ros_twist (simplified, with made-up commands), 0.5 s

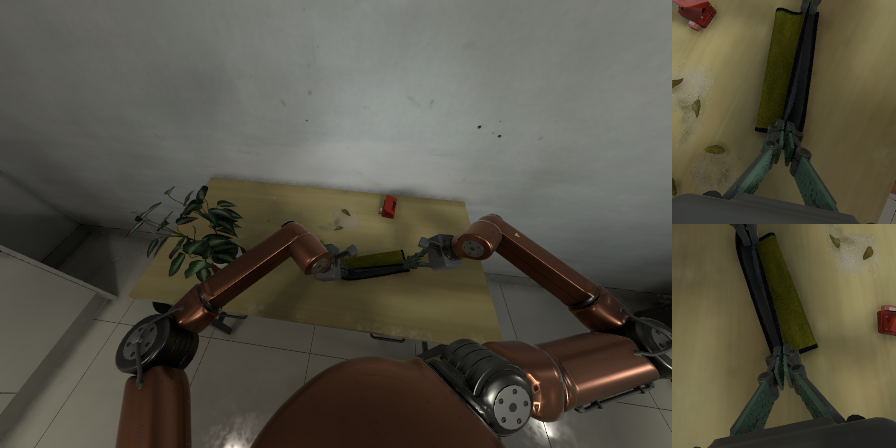R 360 -465 38, 41 16 -90, 81 -52 27, 2. L 478 -269 34, 3 -42 -90, -80 53 -27, 4. Camera 225 -46 743, 48 -36 -80, -60 -80 0

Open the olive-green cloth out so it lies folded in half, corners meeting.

right_twist: {linear: {x: -0.008, y: -0.013, z: -0.012}, angular: {x: 0.00, y: 0.00, z: 0.00}}
right_gripper: {position: 0.000}
left_twist: {linear: {x: 0.006, y: -0.021, z: -0.012}, angular: {x: -0.01, y: 0.00, z: 0.00}}
left_gripper: {position: 0.005}
